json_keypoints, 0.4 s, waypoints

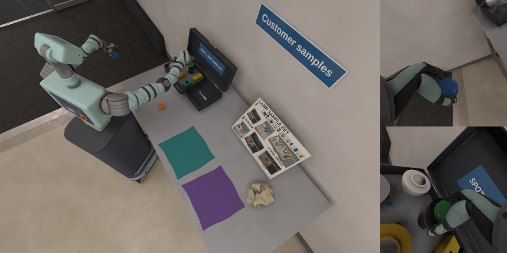R 714 -285 98, 1 -1 -100, 100 -7 1, 67, tips 12 0 105, 18 79 107, 4 78 106. L 480 252 172, 0 0 -100, -100 -1 0, 44, tips 13 -11 104, 18 -67 105, 3 -69 106. Base. Camera -217 -814 1207, 37 22 -90, 48 -88 -2
{"right": {"points": [713.0, -284.1, 217.7, 670.5, -282.2, 97.4, 756.8, -288.2, 98.0], "thumb": [12.2, -0.4, 105.5], "index": [17.5, 79.3, 106.5], "middle": [3.6, 78.1, 105.6]}, "left": {"points": [479.5, 252.1, 291.8, 447.6, 251.9, 171.7, 512.1, 252.3, 171.9], "thumb": [13.3, -10.9, 104.5], "index": [17.9, -67.3, 105.4], "middle": [3.3, -68.7, 105.5]}, "base": [0.0, 0.0, 0.000]}

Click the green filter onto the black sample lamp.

{"right": {"points": [713.5, -283.7, 206.7, 678.2, -282.5, 86.5, 750.0, -287.5, 86.9], "thumb": [12.7, 15.4, 106.5], "index": [17.7, 70.8, 108.0], "middle": [3.4, 69.7, 104.4]}, "left": {"points": [479.5, 252.2, 291.8, 455.1, 252.1, 171.8, 504.6, 252.4, 171.9], "thumb": [13.9, -27.9, 101.6], "index": [17.3, -56.6, 104.2], "middle": [3.0, -62.7, 104.5]}, "base": [0.1, 0.1, 0.000]}
